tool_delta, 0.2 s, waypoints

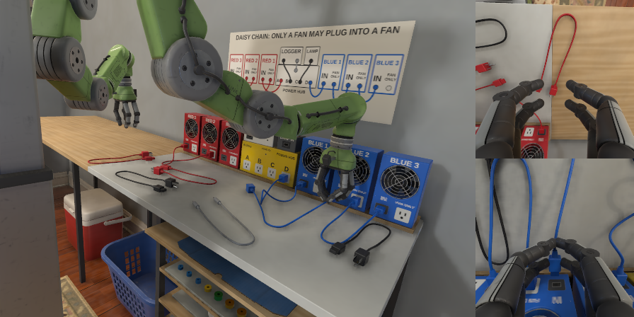R 298 288 743, -1 100 -1, -76 0 65, 0, tips 18 -3 146, 18 6 148, -18 15 146, -18 -16 145. L -437 188 1120, 5 100 7, -76 -1 66, 34, tips 18 25 147, 18 -25 147, -18 -25 147, -18 25 147. Base. Camera 344, 2 26 97, 100 -9 0

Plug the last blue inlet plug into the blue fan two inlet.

R487501503501499500501t500529480i500458468m500461476r500539476 L500500500500500500501t500500501i500500500m500500500r500500500 B500500500
